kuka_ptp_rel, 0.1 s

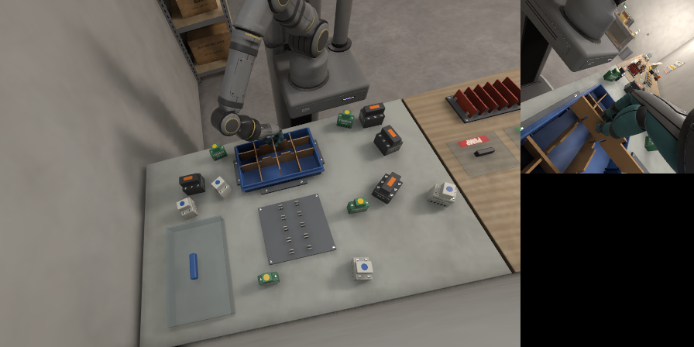R joints 51 29 4 105 20 80 -154, 308 -189 95, 1 3 -100, -12 99 3, 0, tips 13 33 105, 18 46 106, 4 44 105. Torso joints 535. Base. Camera 781 -211 773, -48 -5 -87, 19 97 -17

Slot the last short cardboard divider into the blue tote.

PTP_REL {A1 0.00, A2 0.26, A3 0.00, A4 0.03, A5 0.00, A6 -0.28, A7 -0.10}
